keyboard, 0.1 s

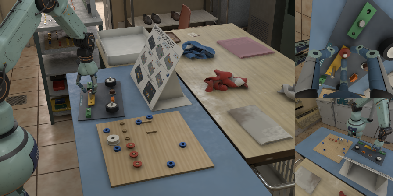R -308 792 1600, 0 100 0, 99 0 12, 36, tips 0 -25 147, 22 14 146, -23 13 146. Base. Camera 1685, -2 47 88, 100 4 0

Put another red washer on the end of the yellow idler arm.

> z6 index -1 -2 1
